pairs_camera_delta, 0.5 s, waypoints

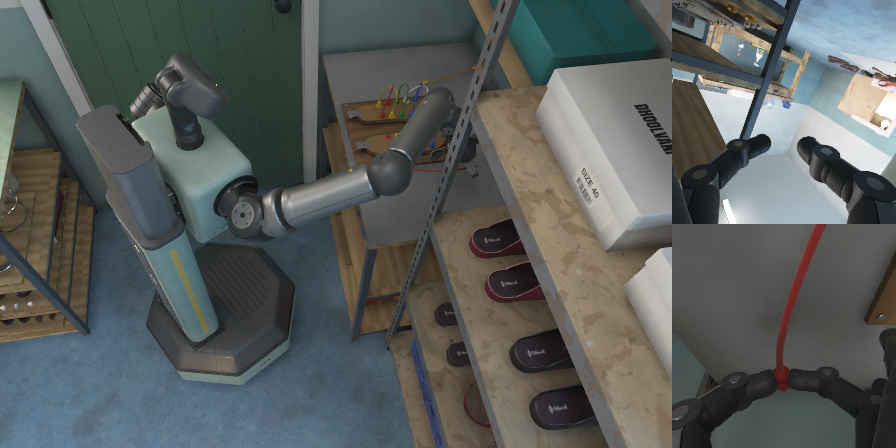R 398 -167 1574, 42 45 79, -21 -80 56, 6, tips 0 -14 129, 23 83 143, 0 10 131, -23 84 143. L -689 29 1947, -70 62 -35, 68 73 -8, 21, tips 0 20 145, 23 -101 130, 0 -19 147, -23 -102 129. Base. Camera 2089, 4 -54 -84

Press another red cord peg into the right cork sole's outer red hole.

R: position x=-20 y=-31 z=-35 rotation rx=-10.1 ry=-13.6 rz=-39.7 grip=-6 thumb thumb_x=+0 thumb_y=+25 thumb_z=-21 index index_x=+0 index_y=-5 index_z=+2 middle middle_x=+0 middle_y=-35 middle_z=-36 ring ring_x=+0 ring_y=+5 ring_z=-3 | L: position x=+0 y=+0 z=+0 grip=-1 thumb thumb_x=+0 thumb_y=+0 thumb_z=+0 index index_x=+0 index_y=-2 index_z=-1 middle middle_x=+0 middle_y=+1 middle_z=+0 ring ring_x=+0 ring_y=+0 ring_z=+0 | base forward=+0 left=+0 turn_left=+0.0
